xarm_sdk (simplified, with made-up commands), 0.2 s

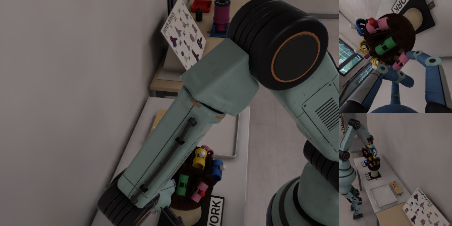R 370 57 239, -6 -71 -70, 93 22 -29, 51, tips 0 29 102, 31 19 147, -32 18 147. Base. Camera 223 491 867, 21 -73 -65, -97 -23 -5
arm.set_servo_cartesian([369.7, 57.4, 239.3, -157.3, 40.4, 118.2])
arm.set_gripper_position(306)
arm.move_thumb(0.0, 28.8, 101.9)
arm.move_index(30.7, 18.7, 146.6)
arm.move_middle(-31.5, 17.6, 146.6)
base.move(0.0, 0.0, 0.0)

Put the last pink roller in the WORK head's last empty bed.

arm.set_servo_cartesian([367.6, 53.9, 235.3, -157.3, 40.4, 118.1])
arm.set_gripper_position(215)
arm.move_thumb(0.0, 28.7, 101.9)
arm.move_index(25.5, 18.3, 145.7)
arm.move_middle(-26.2, 17.3, 145.6)
base.move(0.0, -0.1, 0.0)
